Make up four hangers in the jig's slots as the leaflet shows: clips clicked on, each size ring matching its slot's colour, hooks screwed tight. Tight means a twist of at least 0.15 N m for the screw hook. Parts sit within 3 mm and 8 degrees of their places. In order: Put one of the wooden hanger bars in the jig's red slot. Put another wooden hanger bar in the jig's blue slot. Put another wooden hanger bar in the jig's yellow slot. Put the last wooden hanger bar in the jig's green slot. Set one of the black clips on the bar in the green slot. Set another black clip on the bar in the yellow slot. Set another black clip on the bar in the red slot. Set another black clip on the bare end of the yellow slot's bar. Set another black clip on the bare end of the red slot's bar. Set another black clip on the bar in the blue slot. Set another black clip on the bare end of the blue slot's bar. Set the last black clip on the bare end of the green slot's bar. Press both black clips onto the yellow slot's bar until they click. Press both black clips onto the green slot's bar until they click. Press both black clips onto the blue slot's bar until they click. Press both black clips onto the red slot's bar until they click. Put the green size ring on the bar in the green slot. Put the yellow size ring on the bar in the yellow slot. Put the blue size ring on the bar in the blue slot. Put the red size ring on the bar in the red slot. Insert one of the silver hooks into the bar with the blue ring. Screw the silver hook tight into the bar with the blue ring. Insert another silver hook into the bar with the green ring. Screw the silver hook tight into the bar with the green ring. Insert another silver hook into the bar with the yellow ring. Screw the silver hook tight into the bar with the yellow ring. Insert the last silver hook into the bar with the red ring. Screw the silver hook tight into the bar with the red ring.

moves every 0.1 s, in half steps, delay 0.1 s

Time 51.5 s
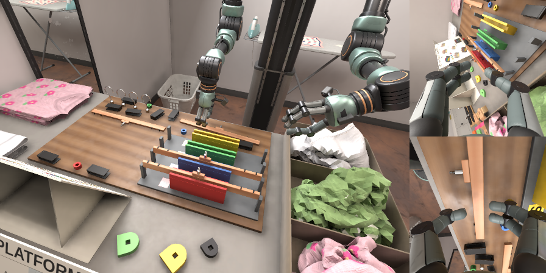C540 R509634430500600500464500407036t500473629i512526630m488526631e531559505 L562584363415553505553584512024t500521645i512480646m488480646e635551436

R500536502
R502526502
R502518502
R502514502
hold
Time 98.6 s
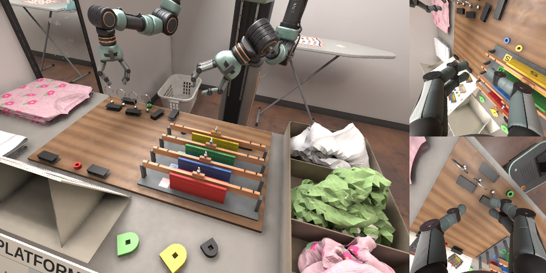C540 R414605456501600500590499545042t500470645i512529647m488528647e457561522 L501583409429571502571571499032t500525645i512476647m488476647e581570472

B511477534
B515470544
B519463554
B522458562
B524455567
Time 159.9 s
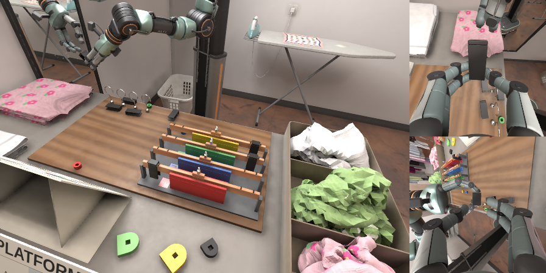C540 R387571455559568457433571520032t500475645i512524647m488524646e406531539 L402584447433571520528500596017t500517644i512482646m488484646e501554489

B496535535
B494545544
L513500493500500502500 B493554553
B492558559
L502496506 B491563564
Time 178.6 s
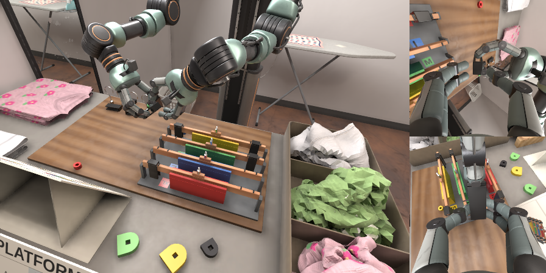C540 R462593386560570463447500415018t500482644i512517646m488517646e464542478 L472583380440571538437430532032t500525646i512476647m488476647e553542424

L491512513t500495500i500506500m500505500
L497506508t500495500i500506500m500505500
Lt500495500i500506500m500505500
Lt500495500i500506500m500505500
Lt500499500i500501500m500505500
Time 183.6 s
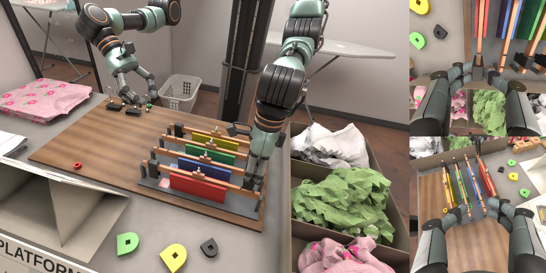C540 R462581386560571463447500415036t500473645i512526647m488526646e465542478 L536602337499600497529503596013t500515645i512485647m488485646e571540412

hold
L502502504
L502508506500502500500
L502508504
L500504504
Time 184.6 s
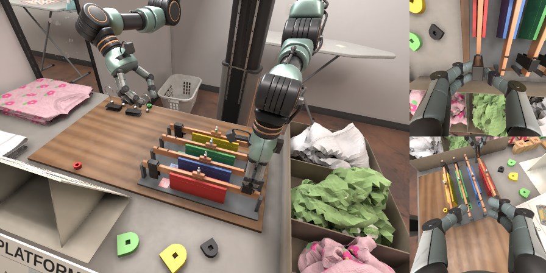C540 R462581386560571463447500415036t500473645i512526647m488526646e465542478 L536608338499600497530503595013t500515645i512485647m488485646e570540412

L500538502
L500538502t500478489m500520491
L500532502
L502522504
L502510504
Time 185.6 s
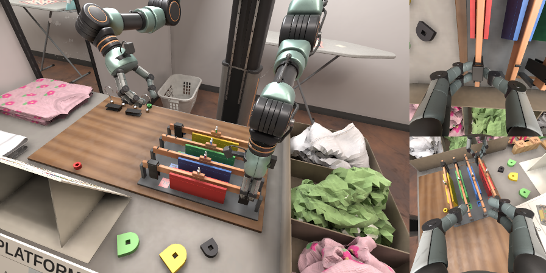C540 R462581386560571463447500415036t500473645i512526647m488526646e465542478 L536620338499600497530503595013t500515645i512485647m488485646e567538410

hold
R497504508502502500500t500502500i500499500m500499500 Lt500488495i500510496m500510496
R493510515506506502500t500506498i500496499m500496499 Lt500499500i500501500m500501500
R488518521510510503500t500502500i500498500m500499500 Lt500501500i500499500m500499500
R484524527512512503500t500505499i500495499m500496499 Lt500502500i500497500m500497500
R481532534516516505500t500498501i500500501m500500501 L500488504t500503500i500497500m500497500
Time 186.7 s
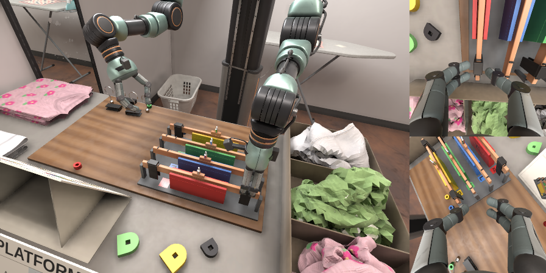C540 R452598402545584469425516436032t500475645i512524647m488524647e466549489 L534611339497600498526503597028t500523646i512478647m488478647e569540412

R471542559523528508500 L436462533512464519500
R471540559523526510500 L417466543516452523500
R469538563523528510500 L406462550522446524500
R471534563521528510500 L408458552526448524500
R471534567521528512500 L408454554530448524500
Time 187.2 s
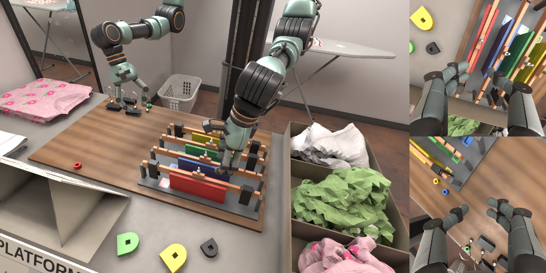C540 R444608417531592478411520460032t500475645i512524647m488524647e467553497 L514602348479597507488490599032t500525646i512476647m488476647e565541414

R471530565521528514500 L414452555534450521500
R473528566519528514500 L418446557538452519500
R473526568519530514500 L420440559540454519500
R473522564517528515500 L426438558541458515500
R475518562515526513500 L433438560543460513500
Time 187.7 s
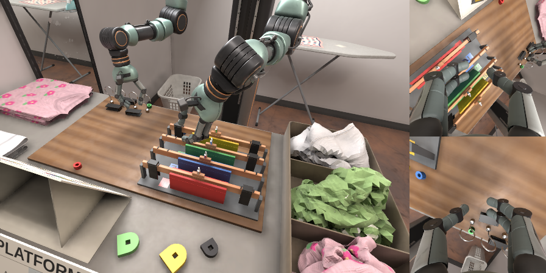C540 R435617435514598489401513489032t500475645i512524647m488524647e469556508 L490588364455586523452455575032t500525646i512476647m488476647e559542418

R478514556513524513500 L444442553539466509500
R482510548511520511500 L456454546535474507500
R487506537509516509500 L465474537531480506500
R490504531507512509500 L476496530524486504500
R494502523505508508500 L489512517514492503500
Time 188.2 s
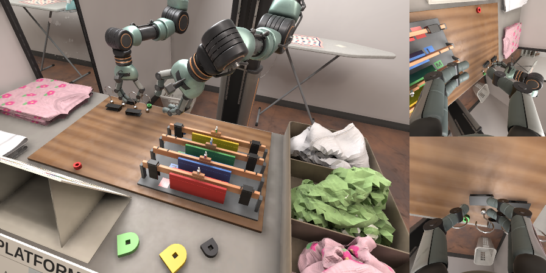C540 R430620448503600498400503509032t500475645i512524647m488524647e471558516 L476576376441573536440432541032t500525646i512476647m488476647e554542422

R497500516504506504500 L496518506
R499498508 L502512502
L502504502
hold
hold
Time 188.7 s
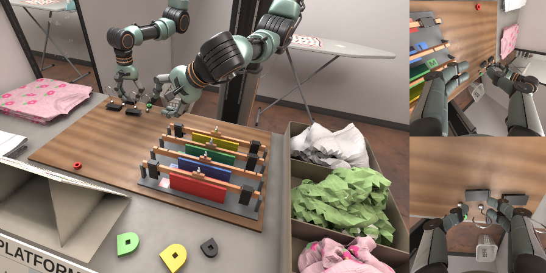C540 R429621451500600500401500513032t500475645i512524647m488524647e471558518 L475580378440571537440429537032t500525646i512476647m488476647e554542422

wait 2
L502498500
R502500500 L504498500
hold
R502498502
hold
R502498502
R502504502
R500516500498502500500
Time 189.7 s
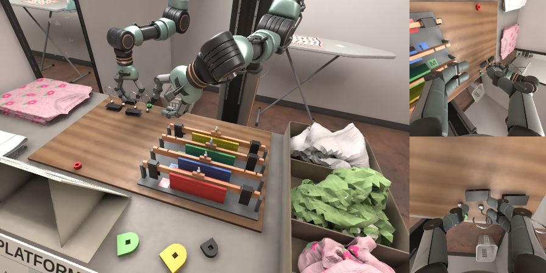C540 R429621450500600500401500513032t500475645i512524647m488524647e471558518 L476580377440571537440429537032t500525646i512476647m488476647e554542422

R500530500
R500540502498502500500
R502540502
R502532502500502500500
R502522502
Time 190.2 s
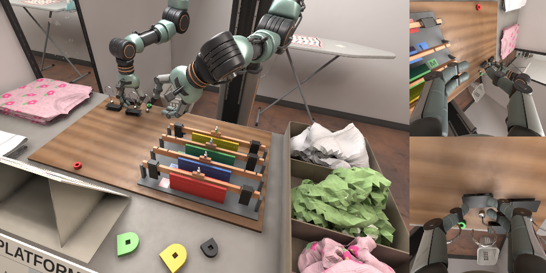C540 R429631450500600499401501515032t500475645i512524647m488524647e471558517 L476580377440571537440429537032t500525646i512476647m488476647e554542422

R502516502
R502508502
R502504502
Ri500501500
Rm500501500
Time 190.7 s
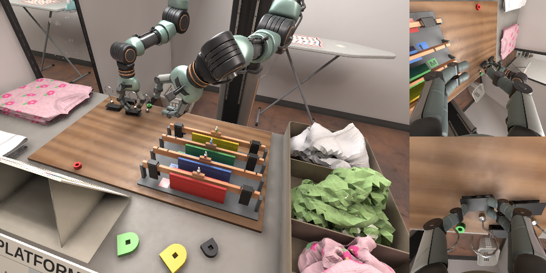C540 R429633450500600499401500515031t500475645i512524646m488523646e471558516 L476580377440571537440429537032t500525646i512476647m488476647e554542422

hold
R500502498
R497500490
R492498481
R490500475
R490500475
R492500481
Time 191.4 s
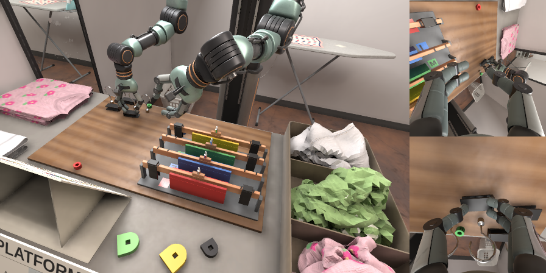C540 R427633446500600499401500515031t500475645i512524646m488524646e469556511 L476580377440571537440429537032t500525646i512476647m488476647e554542422

R497500488
R500500496
Rm500501501
hold
hold
R502486502500502500500 L500496502
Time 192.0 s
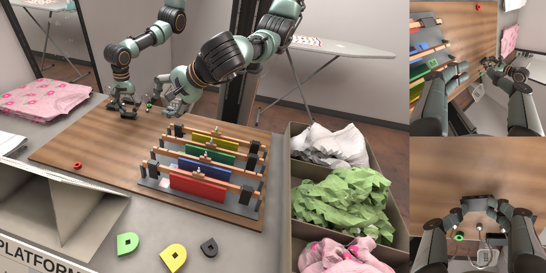C540 R426633443500600499401500515031t500475645i512524646m488524646e468556509 L476580377440571537440429537032t500525646i512476647m488476647e554542422

R502472500500508500500t500496500i500505500m500506501
R504460500500530500500t500495500m500505500
R506454500500552500500 L502496504
R508450499500574500500
R508452499500588500500
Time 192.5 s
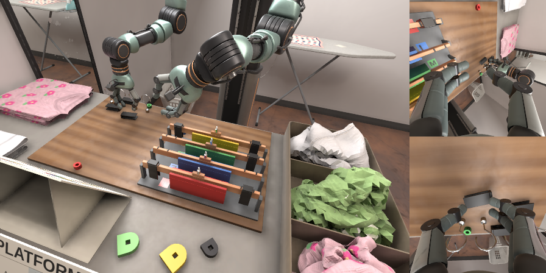C540 R426624443500600499409500542041t500471645i512528647m488529647e469557510 L475579378440571537440429537032t500525646i512476647m488476647e554543423

R508454501500596500500
R508460501502596500500
R508470501502592498500
R508478501500586500500
R506496504500574500500
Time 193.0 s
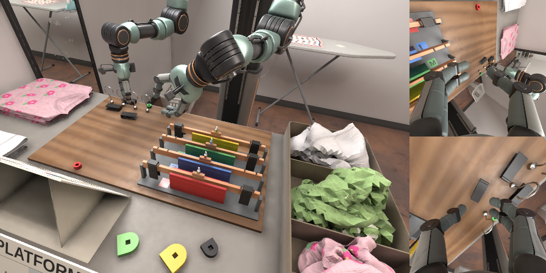C540 R428614443500600500467500595042t500470645i512529647m488529647e470557510 L475579378440571537440429537032t500525646i512476647m488476647e554543423

R506514504500560500500
R504538504500538500500
R504554502500520500500
R504548502
R502530502
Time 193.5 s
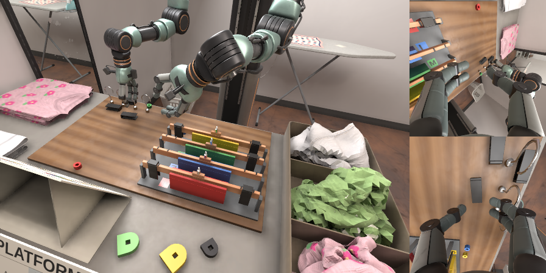C540 R429621443500600500514500599042t500470645i512529647m488529647e472557510 L475579378440571537440429537032t500525646i512476647m488476647e554543423

R500514502
hold
hold
R502510500
R500522498500496500500
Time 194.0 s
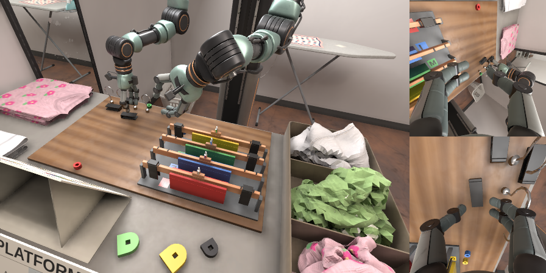C540 R429626443500600500514500599042t500470645i512529647m488529647e471557510 L475579378440571537440429537032t500525646i512476647m488476647e554543423

R500532498
R500538500t500504500i500496500m500495500
R502534502t500512500i500488500m500487500
R502526502t500512500i500488500m500487500
R502518502t500512500i500488500m500488499
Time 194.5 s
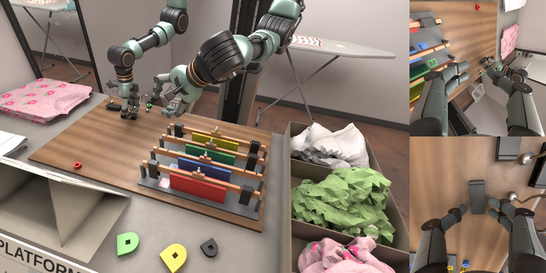C540 R429635443500600500512500599028t500477646i512522647m488522647e470556508 L475579378440571537440429537032t500525646i512476647m488476647e554543423

R502512502t500505498i500496499m500495498
R500508502t500515493i500490495m500489495
Rt500522489i500485493m500484493
Rt500520490m500484493
Rt500519491i500484494m500483493
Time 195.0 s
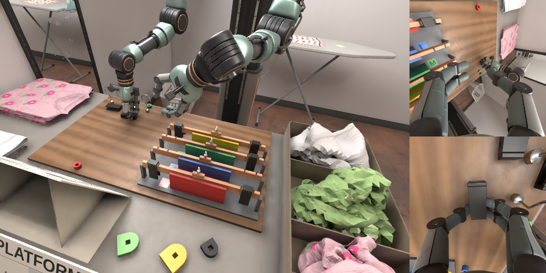C540 R429638442500600500512500599018t500482644i512518646m488518646e470556507 L475579378440571537440429537032t500525646i512476647m488476647e554543423

hold
hold
R502484502
R502470502 L502500502
R504456498498496498500
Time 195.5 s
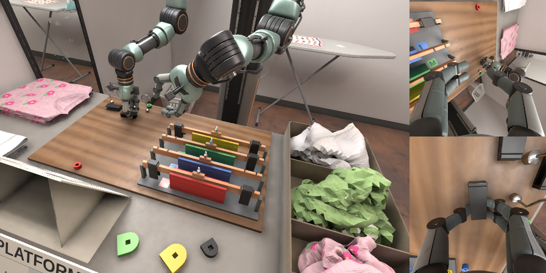C540 R429636442500600500512500599018t500483644i512518646m488518646e470556507 L475579378440571537440429537032t500525646i512476647m488476647e554543423

R505448494498488496500
R512454479495470492500
R521466462491452489500
R528474448485436487500
R531478441479426488500
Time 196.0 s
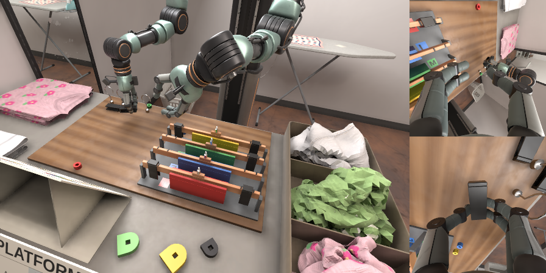C540 R432625436507600495484506599018t500483644i512518646m488518646e470556507 L476579378440571537440429537032t500525646i512476647m488476647e554543423

R535476439475420488500
R535474439473418488500
R537470439469418490500
R535468439465420493500
R537464439461420495500
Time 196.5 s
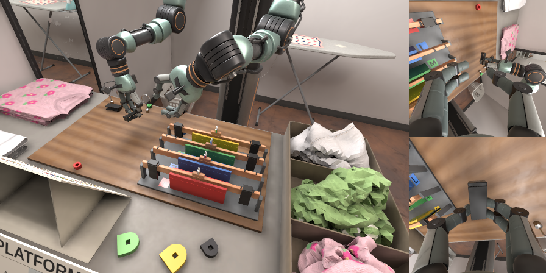C540 R442618418526595483424531557018t500483644i512518646m488518646e468553497 L476579377440571537440429537032t500525646i512476647m488476647e554543423

R537460439458420497500
R535458441456422500500
R536456443452424502500
R536454445450428504500
R536450445448428504500
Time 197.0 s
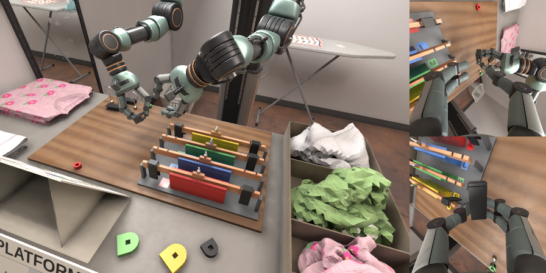C540 R452607401544585471410538477018t500483644i512518646m488518646e466549488 L476580377440571537440429537032t500525646i512476647m488476647e554543423

R534450451448434506500
R531452455450440506500
R527456464456450506500
R522464472464460505500
R515476483474472504500
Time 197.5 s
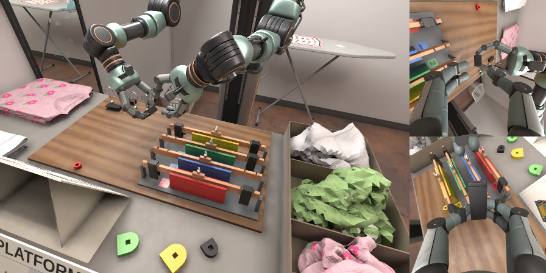C540 R461595388558573464439510422018t500483644i512518646m488518646e465543480 L476580377440571537440429537032t500525646i512476647m488476647e554543423

R509482489482484503500
hold
hold
R500498502500500500500
R500498502
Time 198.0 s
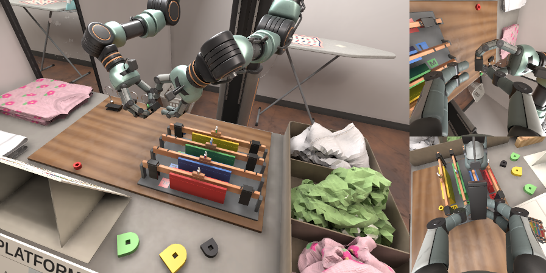C540 R463592386560571463447500415018t500483644i512518646m488518646e465542478 L476579378440571537440429537032t500525646i512476647m488476647e554543423

L500498502502500500500
L493502509506496496500
Rt500518492i500483493 L485510513507494493500
L479518518506496496500
L479520518502498498500t500496500i500505500m500505500
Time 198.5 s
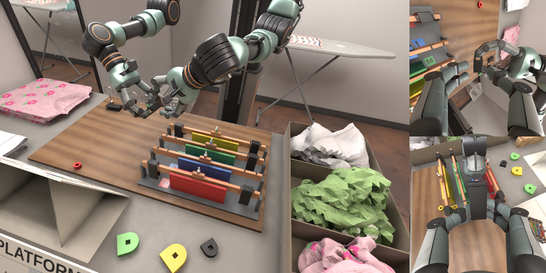C540 R463592386560571463447500415018t500483644i512518646m488518646e464542478 L473581379441571539437430533032t500525646i512476647m488476647e553542423

L483518515t500495500i500506500m500506500
L489512511t500495500i500506500m500506500
L496506506t500495500i500506500m500506500
Lt500495500i500506500m500506500
Lt500495500i500506500m500506500
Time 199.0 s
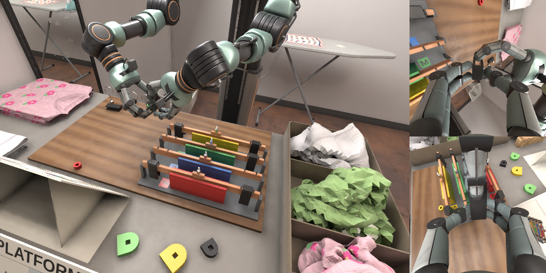C540 R462592386560571463447500415018t500483644i512518646m488518646e464542478 L470585382441571539436430532017t500518646i512484647m488484647e550542424

Lt500499500i500502499m500502499
Lt500491496i500508496m500508496
Lt500482491i500515493m500515493
Rt500514494i500487495m500487495 Lt500476487i500520491m500519491
Rt500505499i500496499m500496499 Lt500477488i500519492
Rt500499500i500501500m500501500 Lm500519492
Rt500498500i500502500m500502500 Lt500478489
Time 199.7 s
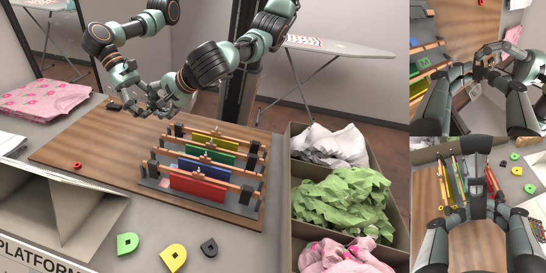C540 R462592386560571463447500415018t500482644i512518646m488518646e464542478 L470586382442571539436430532013t500516645i512486646m488486646e550542424

Rt500497500i500503500m500503500
Rt500496500i500504500m500504500
Rt500493501i500506500m500506500
Rt500494501
hold
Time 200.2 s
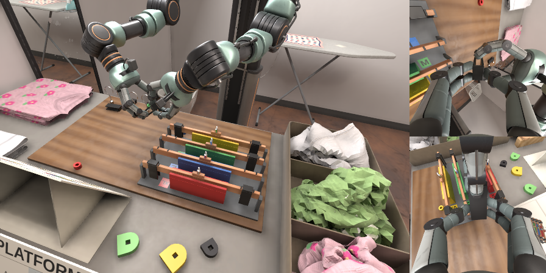C540 R462592386560571463447500415031t500476645i512524646m488524646e464542478 L470585381441571539436430532013t500516645i512486646m488486646e550542424

hold
hold
R498492506
R493486509 L504498502
R487480511 L514500495494506500500
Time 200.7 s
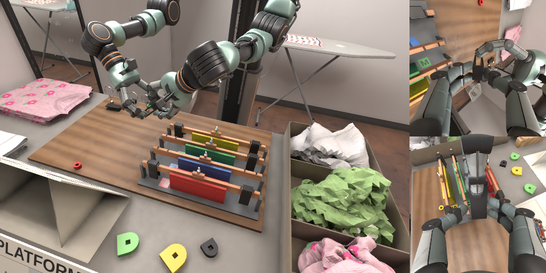C540 R462591386560571463447500415036t500473645i512526646m488526646e464542478 L470585381441571539436430532013t500516645i512486646m488486646e550542424

R483474513 L529502488484512499500
R485472513 L550506476472522498500
R489472509 L570508466464532497500
R500474502 L587506459457540495500
R512476495 L601504454453548494500
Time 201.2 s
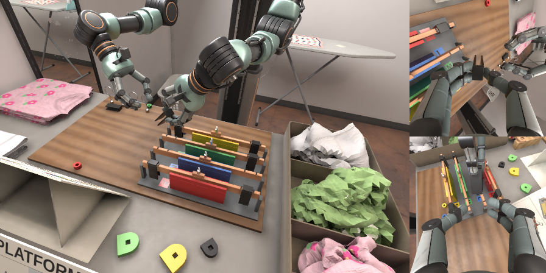C540 R458585389560571463447500415036t500473645i512526646m488526646e462543480 L483587375450581531444442559013t500516645i512486646m488486646e555543423

R521480492 L603500456455550490500
R521484490 L607496457457552485500
R517488493 L609492459461554483500
R510490497 L607486463464556481500
R504494500 L606484467466556479500
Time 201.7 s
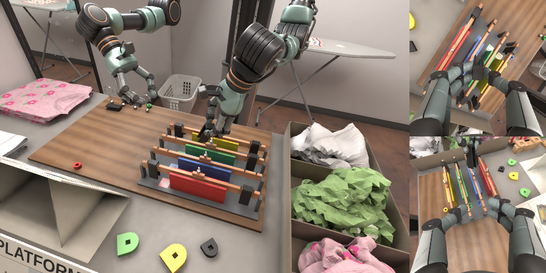C540 R462581386560571463447500415036t500473645i512526646m488526646e465542478 L512587362472595515479479595013t500516645i512486646m488486646e567546421

L602486470470554476500
L592498476476550476500
L577514482482542479500
L557536489487532483500
L534550495491518489500
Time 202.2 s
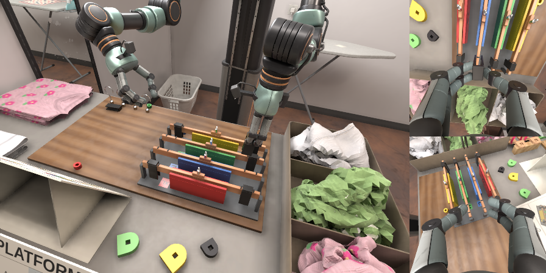C540 R463581386560571463447500415036t500473645i512526646m488526646e465542478 L537588354495600500523501597013t500516645i512486646m488486646e579548421

R500498504 L518556501496510494500
L504552504
L500540504500500498500
L500524502
L500510502
